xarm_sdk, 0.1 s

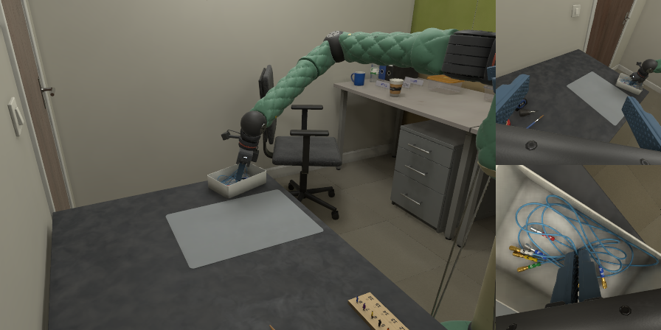R 529 -753 27, 19 -20 -96, -63 -78 4, 4. L 582 55 513, 48 -83 -29, -87 -49 -6, 110. Camera 1203 324 637, -50 -76 -41, -83 56 -2
right.set_servo_cartesian([528.8, -752.8, 27.2, 177.6, -15.8, -38.1])
right.set_gripper_position(28)
left.set_servo_cartesian([582.4, 55.0, 513.0, -169.0, -72.9, -71.3])
left.set_gripper_position(850)

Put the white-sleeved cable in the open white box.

right.set_servo_cartesian([528.6, -753.1, 27.2, 177.6, -15.9, -38.1])
right.set_gripper_position(129)
left.set_servo_cartesian([582.6, 54.9, 512.9, -168.9, -73.0, -71.4])
